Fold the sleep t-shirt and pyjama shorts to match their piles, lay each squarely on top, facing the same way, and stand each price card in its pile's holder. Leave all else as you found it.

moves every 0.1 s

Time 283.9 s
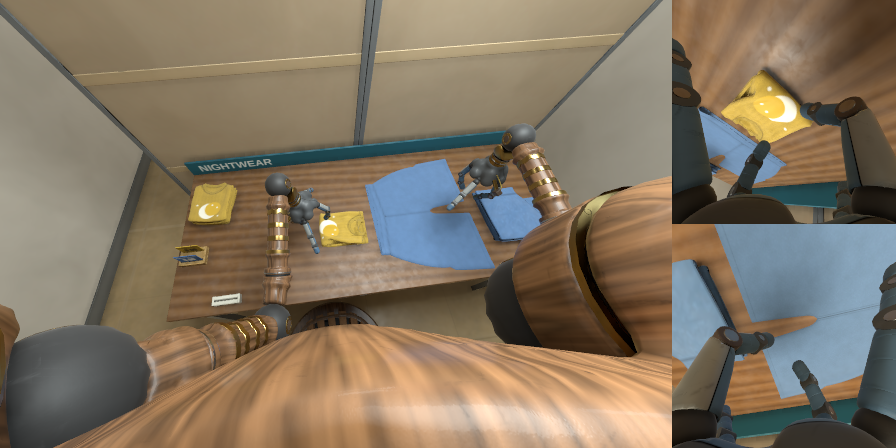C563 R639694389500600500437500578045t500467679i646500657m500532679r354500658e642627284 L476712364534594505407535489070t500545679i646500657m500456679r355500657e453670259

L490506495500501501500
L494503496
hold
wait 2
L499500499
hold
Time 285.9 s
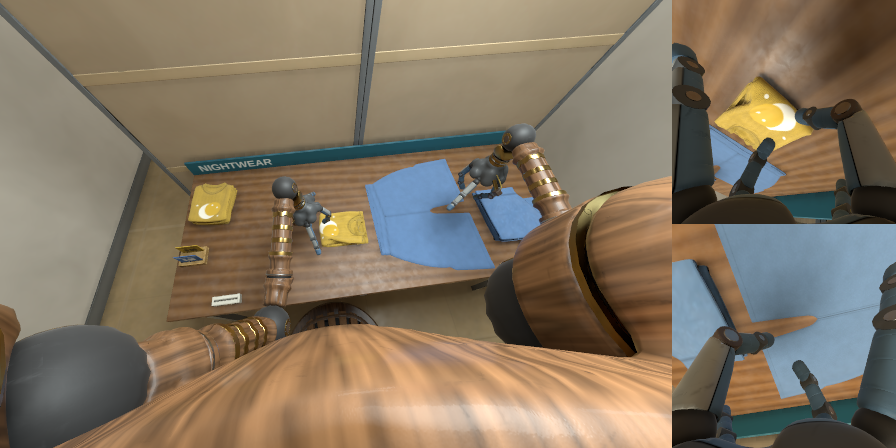C563 R639694389500600500437500578045t500467679i646500657m500532679r354500658e642627284 L478718363529596504405529489047t500534676i638500664m500468675r358500661e452670258

L508509500499500503500t500505503i508500493m500494504r496500497
L508510500500500504500t500498501m500501502
L506512500500500504500i503500497
L505513499499500504500t500496500m500504500
L504512499499500504500t500495500m500505500
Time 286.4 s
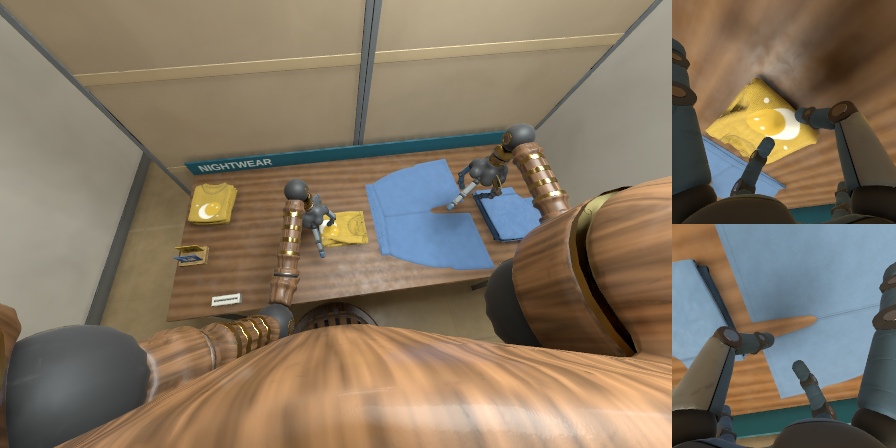C563 R639694389500600500437500578045t500467679i646500657m500532679r354500658e642627284 L482725364522597502403522489049t500535679i646500658m500466679r354500657e455669259

L502512499500500504500t500498499m500503499
L500511499t500491496i496500503m500513494r504500503
L499511498500500501500t500499500i501500500m500501500r501500500
L499509499t500495498i499500501m500508497r501500501e505499501
L499508499t500489495i495500504m500517492r505500504e505499501
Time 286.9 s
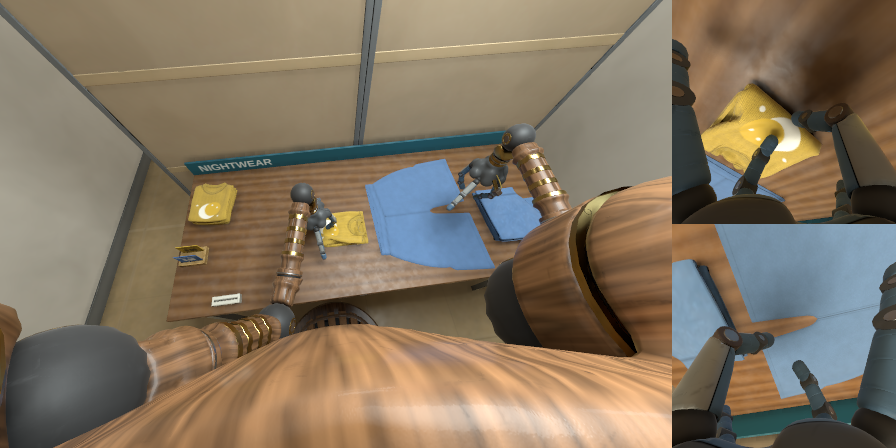C563 R639694389500600500437500578045t500467679i646500657m500532679r354500658e642627284 L482731364518598502402518489035t500529677i645500658m500474677r356500659e456669259

L499507499t500480489i492500506m500528483r507500506
L499506499t500504503i502500498m500495503r498500498
L499504499t500513507i506500495m500481510
L499503498
hold
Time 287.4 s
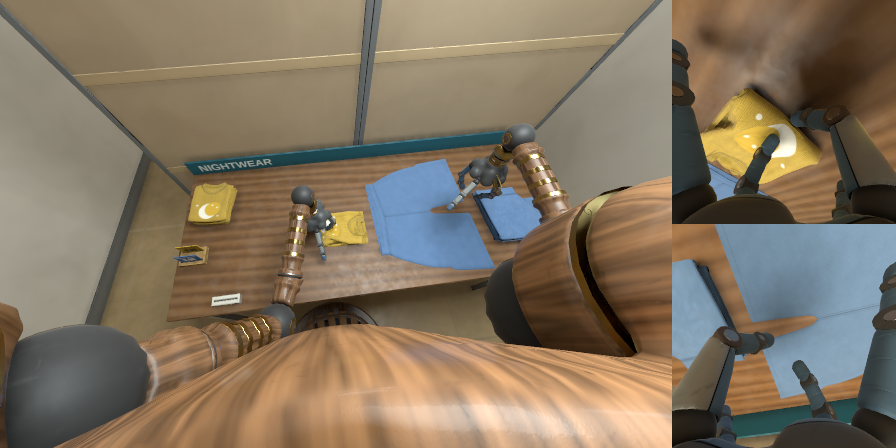C563 R639694389500600500437500578045t500467679i646500657m500532679r354500658e642627284 L482735364518598502402518489035t500529678i645500658m500474677r355500658e456669259

L500500499t500501500
Lt500499499
Lt500501500
Lt500501500
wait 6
L499500499
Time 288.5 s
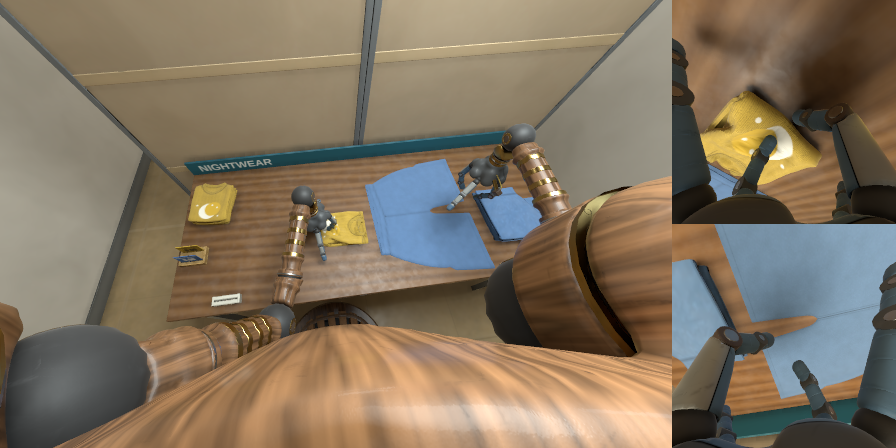C563 R639694389500600500437500578045t500467679i646500657m500532679r354500658e642627284 L482735364518598502402518489040t500530678i646500658m500471679r355500658e456669259

L499501499
hold
hold
hold
L501500499t500498500m500501500
L502500499t500496498i499500501m500507497r501500501
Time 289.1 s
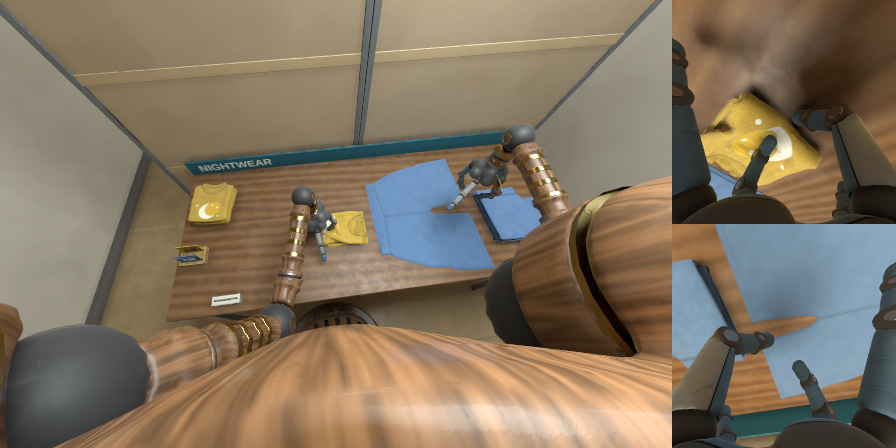C563 R639694389500600500437500578045t500467679i646500657m500532679r354500658e642627284 L483736364518598502402518489038t500529678i646500658m500471678r355500658e456669259

L502500499500500501500t500499500i501500500m500502500r499500500
L501500499t500497501m500503501
L501500499
L501499499t500497501m500503501
L502499499500500499500t500498499m500503499
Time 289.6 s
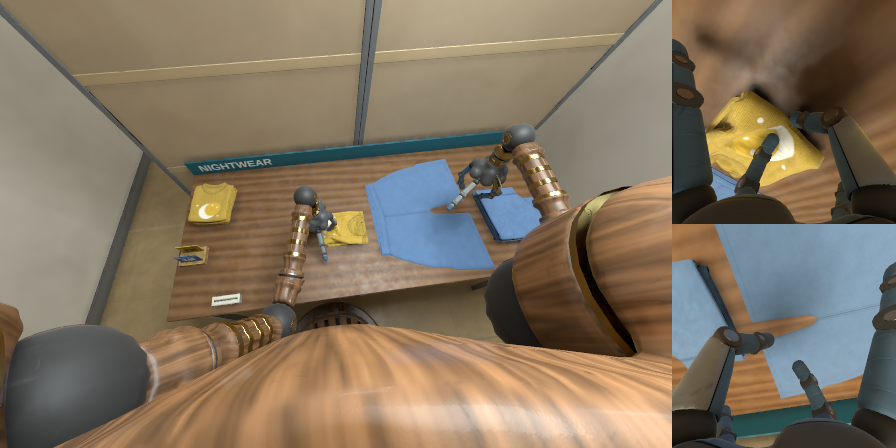C563 R639694389500600500437500578045t500467679i646500657m500532679r354500658e642627284 L484736364517598501402517489029t500525679i645500659m500477679r354500657e457669259

Lt500490495i498500501m500514493r504500504
L501499499501500499500t500482490i495500504m500525485r507500506
L501499499501500499500t500498502i502500498m500501502r500500499
L501499499500500499500r497500497
L501499499t500505503m500494504r496500497
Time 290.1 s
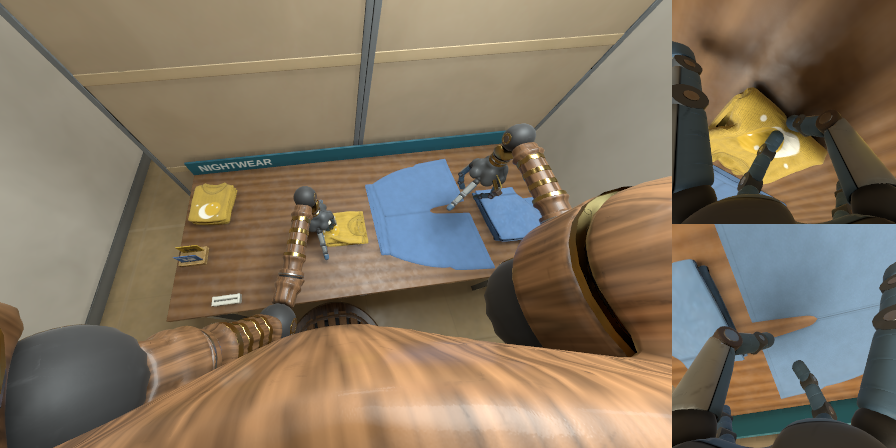C563 R639694389500600500437500578045t500467679i646500657m500532679r354500658e642627284 L485736364519598502403519489016t500520679i641500662m500484677r355500658e457669259

L501499500t500487492i502500498m500518489r504500504
L502499500t500476484i497500502m500533476r508500506
L502499499t500477485i493500505m500531477r508500506
Li494500505r508500506
L501499499500500499500i497500502r508500506
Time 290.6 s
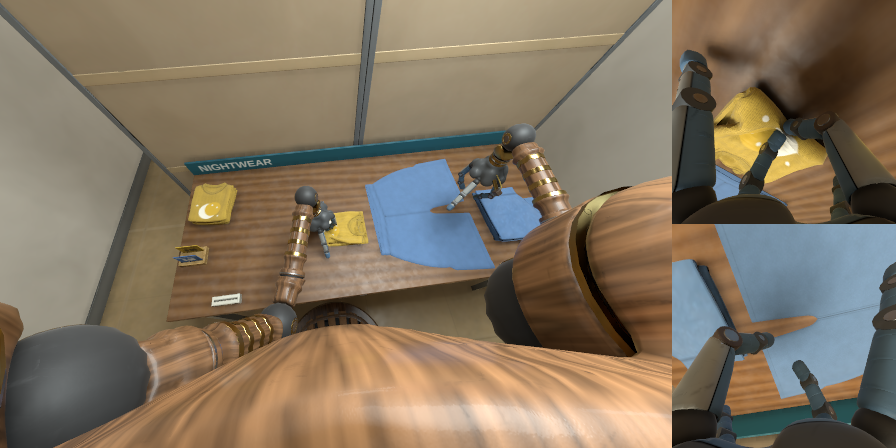C563 R639694389500600500437500578045t500467679i646500657m500532679r354500658e642627284 L486736364519598502403519489000t500512674i631500670m500493673r364500666e457669259

L502499499i499500501r508500505
L501499499501500499500r508500505
L501499499501500498500i496500502r508500505
L501499499i498500501r508500505
L501499499500500499500i498500501r509500505
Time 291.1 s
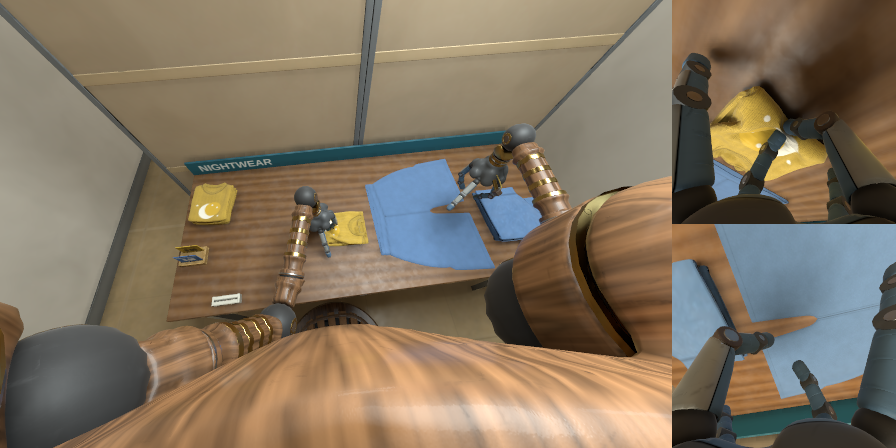C563 R639694389500600500437500578045t500467679i646500657m500532679r354500658e642627284 L487735364522598502403522489000t500512674i628500671m500493673r377500674e457669259

L501499499500500499500i495500503
hold
Lr503500501
Lr503500501
hold
Li499500500
hold
Li499500500
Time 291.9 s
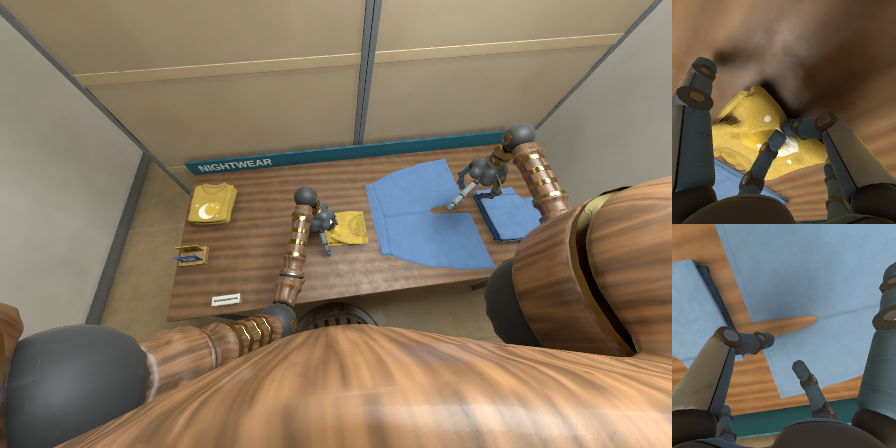C563 R639694389500600500437500578045t500467679i646500657m500532679r354500658e642627284 L487735364522597502403522489000t500512674i622500675m500493673r384500677e457669259

Li497500501
Li496500502
Li496500502
Li496500502
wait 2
L499497499
